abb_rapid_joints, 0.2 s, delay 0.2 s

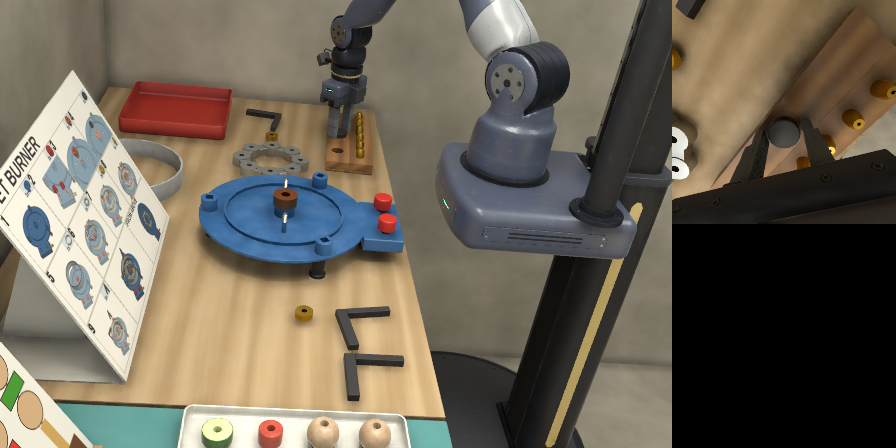R joints 49 51 95 0 34 -11, 340 -324 38, 0 0 -100, -62 -79 0, 40. Torso joints 550. Base. Camera 486 1201 701, -9 -86 -51, -99 4 11
MoveAbsJ [49.1,51.1,94.8,-0.1,34.1,-10.8], vmax, fine, tool0;
g_MoveTo 40.3;
Set_torso [549.7];
Set_base [0.0,0.0,0.0];

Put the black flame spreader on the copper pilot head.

MoveAbsJ [49.1,50.2,95.0,-0.1,34.8,-10.7], vmax, fine, tool0;
g_MoveTo 0.3;
Set_base [0.1,0.0,0.0];
